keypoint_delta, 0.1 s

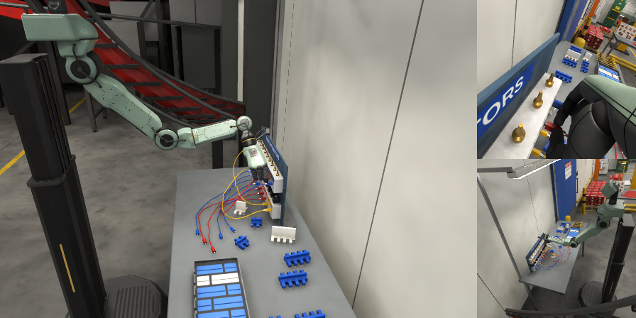R 123 691 1248, 25 97 6, 14 3 -99, 0, tips 21 42 129, 25 67 131, 8 53 76, -14 51 68. Base. Camera 885, 0 43 90, 100 -1 0

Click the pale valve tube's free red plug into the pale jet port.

R511500503500500500500500500t506524485i505476482m500501500r500500499 B500500500
